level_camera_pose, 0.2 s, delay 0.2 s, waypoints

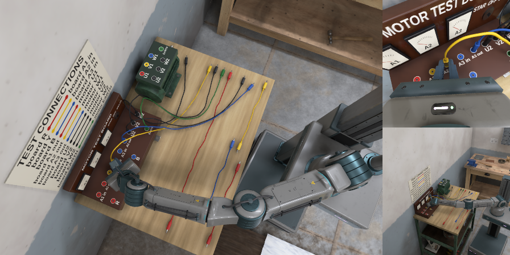R -269 1098 171, -50 68 54, 73 0 69, 11. Base. Camera 1171, 2 96 27, 100 -2 0
R433774293450568554573500569011 B500500500

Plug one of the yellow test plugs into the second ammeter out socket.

R433776293451569553573499568006
